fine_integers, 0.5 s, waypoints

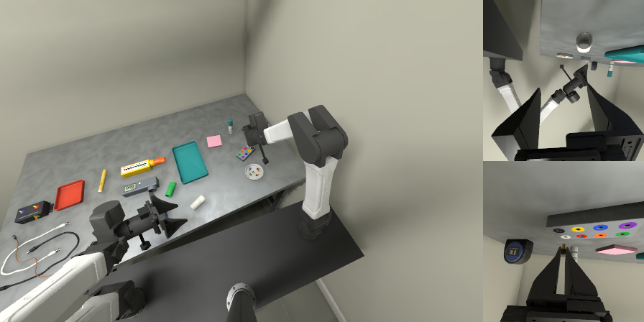R 536 -253 45, 74 7 -67, -10 99 -1, 8. L 259 127 104, 28 -91 -31, 91 36 -20, 75. Camera 21 -24 695, 53 -19 -83, -34 -94 0
53607,-25275,4527,-1221,23017,439,777,25943,12720,10406,10148,17477,-9835,7500

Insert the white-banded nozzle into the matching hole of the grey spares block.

53446,-25217,4251,-1033,23018,519,329,25951,12727,10412,10145,17476,-9831,7500
